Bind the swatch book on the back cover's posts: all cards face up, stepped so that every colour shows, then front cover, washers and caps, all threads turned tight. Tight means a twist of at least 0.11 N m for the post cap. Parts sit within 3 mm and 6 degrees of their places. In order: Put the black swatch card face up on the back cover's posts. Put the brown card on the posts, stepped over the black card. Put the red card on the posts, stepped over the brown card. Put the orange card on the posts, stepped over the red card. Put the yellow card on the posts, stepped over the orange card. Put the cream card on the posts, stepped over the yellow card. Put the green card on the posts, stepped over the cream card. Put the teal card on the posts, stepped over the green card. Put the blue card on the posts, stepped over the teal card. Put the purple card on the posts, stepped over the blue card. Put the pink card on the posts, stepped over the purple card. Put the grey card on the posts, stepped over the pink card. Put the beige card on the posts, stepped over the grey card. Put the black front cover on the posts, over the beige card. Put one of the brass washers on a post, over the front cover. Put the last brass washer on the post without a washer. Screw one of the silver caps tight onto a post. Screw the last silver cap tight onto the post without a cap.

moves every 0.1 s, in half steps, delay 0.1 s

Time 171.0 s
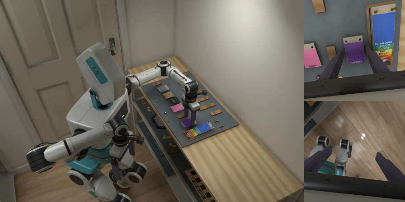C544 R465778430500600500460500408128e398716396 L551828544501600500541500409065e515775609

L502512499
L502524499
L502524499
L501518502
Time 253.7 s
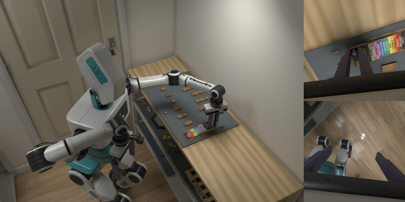C544 R465778430500600500461500408128e398716396 L584826530500600500407500463021e529772580

L500500500500388500500
L500498500500388500500
L500500500500388500500
L500500500500388500500e502498499
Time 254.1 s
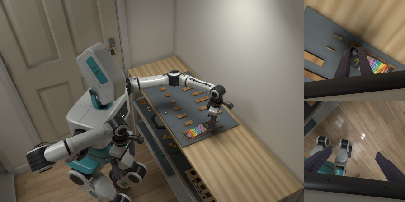C544 R465778430500600500460500408128e398716396 L584826529500600500467500406021e529773579

L500500500500386500500
L500500500500386500500
L498502501500388500500
L500500500500388500500
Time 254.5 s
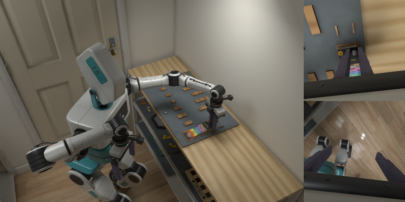C544 R465778430500600500460500408128e398716396 L584826529500600500550500413021e529773579

L500500500500414500479
L500500500500458500500e498496504
hold
hold
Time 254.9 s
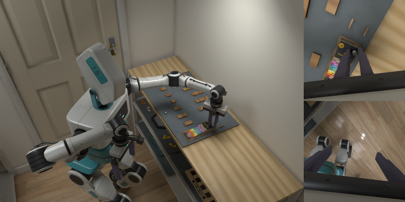C544 R465778430500600500460500408128e398716396 L584826530500600500586500449021e529774579

hold
hold
L500500500500524500500
L500500500500566500500
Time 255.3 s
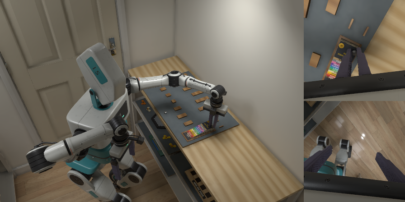C544 R465778430500600500460500408128e398716396 L584826530500600500584500446015e529774579

L500500500500596500500
L500500500500604500500
L500500500500604500500
L500500500500604500500e500494503
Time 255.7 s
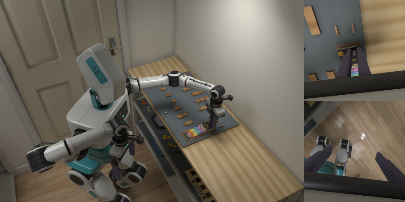C544 R465778430500600500460500408128e398716396 L584826530500600500529500404015e529774579

L500500500500606500500
L500500500500606500500
L500500500500604500500
L500500500501604502500e500490500
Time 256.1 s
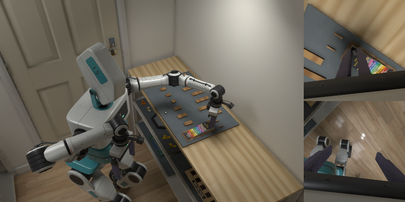C544 R465778430500600500460500408128e398716396 L584826529500600500444500417015e529773580

L500500500501606502500
L500500500500606500500
L500500500499604498500
L500500500500604500500
